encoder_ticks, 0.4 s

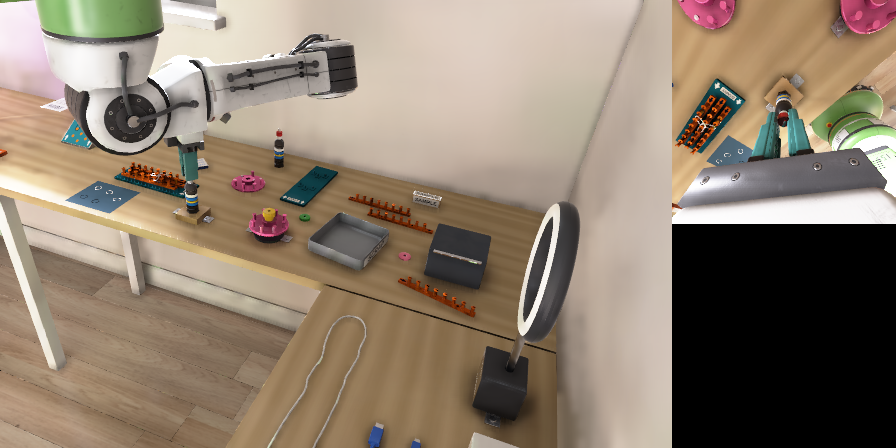R joints 15 91 -107 137 78 -78 -39, 607 264 120, 0 0 -100, -30 -96 0, 16. Torso joints 385. Base. Camera 7 -635 684, 66 51 -55, 64 -76 7
2213,3086,830,3605,2939,1165,1599,16,385,0,0,2048

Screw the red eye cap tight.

2225,3038,855,3603,2928,1114,2157,0,385,0,0,2048
